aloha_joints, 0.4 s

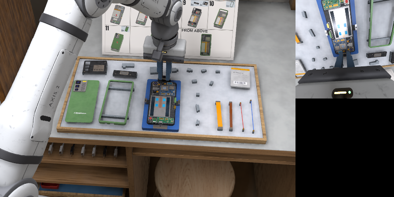R joints 20 43 91 0 46 -22, 619 -206 62, 0 0 -100, -3 100 0, 11. Torso joints 535. Base. Camera -281 -346 912, 68 14 -72, 19 -98 -1
[0.352, 0.749, 1.581, -0.003, 0.808, -0.376, 0.10, 0.535, 0.000, 0.000, 0.000]

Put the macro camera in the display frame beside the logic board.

[0.337, 0.706, 1.706, 0.009, 0.728, -0.450, 0.00, 0.535, 0.000, 0.000, 0.000]
